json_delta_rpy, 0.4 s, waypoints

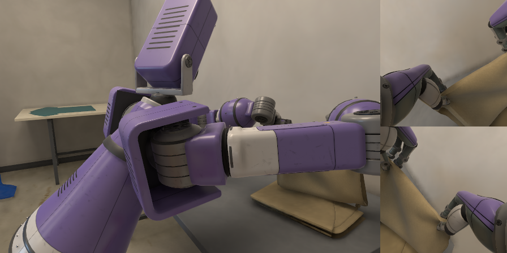R 682 -86 983, 32 3 -95, 79 54 28, 3, tips 16 33 125, 21 51 126, 3 50 126, -12 47 122. L 611 100 984, 26 10 -96, -90 -34 -28, 3, tips 15 -32 125, 21 -51 126, 6 -50 125, -13 -45 121. Base. Camera -76 -599 1273, 38 90 -22, 92 -39 -1

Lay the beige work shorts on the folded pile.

{"right": {"position": {"x": -86.3, "y": -33.1, "z": -85.8}, "rotation": {"roll": 6.8, "pitch": -1.7, "yaw": -5.5}, "grip": 0.00, "thumb": {"thumb_x": 5.2, "thumb_y": 44.3, "thumb_z": -23.3}, "index": {"index_x": -3.1, "index_y": -27.3, "index_z": -14.7}, "middle": {"middle_x": 1.9, "middle_y": -14.0, "middle_z": -7.9}, "ring": {"ring_x": 0.1, "ring_y": -0.3, "ring_z": -0.1}}, "left": {"position": {"x": -86.9, "y": -32.5, "z": -86.6}, "rotation": {"roll": 1.9, "pitch": -4.4, "yaw": 0.0}, "grip": 0.00, "thumb": {"thumb_x": 5.5, "thumb_y": -44.2, "thumb_z": -23.0}, "index": {"index_x": -3.0, "index_y": 26.1, "index_z": -13.4}, "middle": {"middle_x": -1.2, "middle_y": 13.3, "middle_z": -7.7}, "ring": {"ring_x": 1.3, "ring_y": 4.1, "ring_z": -2.3}}, "base": {"forward": 0.0, "left": 0.2, "turn_left": 0.0}}
